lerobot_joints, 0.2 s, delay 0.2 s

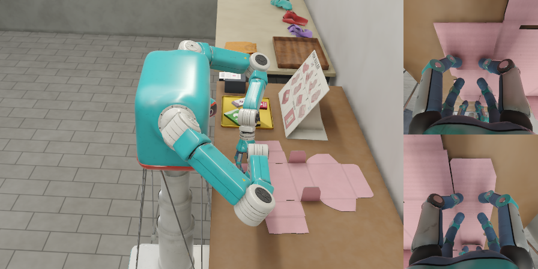R joints 51 50 -73 129 -120 83 130, 301 -165 35, 1 8 -100, -74 67 4, 37, tips 0 -25 123, 25 0 123, 0 25 123, -25 0 123. L joints 74 31 -95 118 -121 56 158, 289 10 29, 1 -32 -95, 67 71 -23, 37, tips 0 26 124, 27 0 124, 0 -25 123, -25 0 123. Torso joints 467. Base. Camera 91 -1432 1174, 1 83 -56, 100 1 2
{"right_j1.pos": 51.2, "right_j2.pos": 49.8, "right_j3.pos": -72.8, "right_j4.pos": 128.7, "right_j5.pos": -119.8, "right_j6.pos": 83.1, "right_j7.pos": 129.6, "right_grip.pos": 29, "right_thumb_x.pos": 0.0, "right_thumb_y.pos": -25.1, "right_thumb_z.pos": 123.5, "right_index_x.pos": 25.2, "right_index_y.pos": 0.0, "right_index_z.pos": 123.4, "right_middle_x.pos": 0.0, "right_middle_y.pos": 25.5, "right_middle_z.pos": 123.2, "right_ring_x.pos": -24.8, "right_ring_y.pos": 0.0, "right_ring_z.pos": 123.4, "left_j1.pos": 73.7, "left_j2.pos": 30.8, "left_j3.pos": -95.0, "left_j4.pos": 118.4, "left_j5.pos": -120.9, "left_j6.pos": 55.9, "left_j7.pos": 157.7, "left_grip.pos": 29, "left_thumb_x.pos": 0.0, "left_thumb_y.pos": 25.6, "left_thumb_z.pos": 123.7, "left_index_x.pos": 27.5, "left_index_y.pos": 0.0, "left_index_z.pos": 123.7, "left_middle_x.pos": 0.0, "left_middle_y.pos": -24.7, "left_middle_z.pos": 123.2, "left_ring_x.pos": -24.5, "left_ring_y.pos": 0.0, "left_ring_z.pos": 123.2, "t1.pos": 466.8, "forward.pos": 0.0, "left.pos": 0.0, "turn_left.pos": 0.0}

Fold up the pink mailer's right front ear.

{"right_j1.pos": 47.9, "right_j2.pos": 61.2, "right_j3.pos": -69.3, "right_j4.pos": 130.6, "right_j5.pos": -115.3, "right_j6.pos": 76.4, "right_j7.pos": 120.6, "right_grip.pos": 29, "right_thumb_x.pos": 0.0, "right_thumb_y.pos": -25.3, "right_thumb_z.pos": 123.5, "right_index_x.pos": 25.1, "right_index_y.pos": 0.0, "right_index_z.pos": 123.4, "right_middle_x.pos": 0.0, "right_middle_y.pos": 25.1, "right_middle_z.pos": 123.0, "right_ring_x.pos": -25.0, "right_ring_y.pos": 0.0, "right_ring_z.pos": 123.3, "left_j1.pos": 72.2, "left_j2.pos": 30.7, "left_j3.pos": -96.1, "left_j4.pos": 116.4, "left_j5.pos": -121.7, "left_j6.pos": 54.9, "left_j7.pos": 156.2, "left_grip.pos": 42, "left_thumb_x.pos": 0.0, "left_thumb_y.pos": 41.3, "left_thumb_z.pos": 126.0, "left_index_x.pos": 32.8, "left_index_y.pos": 0.0, "left_index_z.pos": 125.7, "left_middle_x.pos": 0.0, "left_middle_y.pos": -25.0, "left_middle_z.pos": 123.4, "left_ring_x.pos": -24.9, "left_ring_y.pos": 0.0, "left_ring_z.pos": 123.3, "t1.pos": 466.5, "forward.pos": 0.0, "left.pos": 0.0, "turn_left.pos": 0.0}
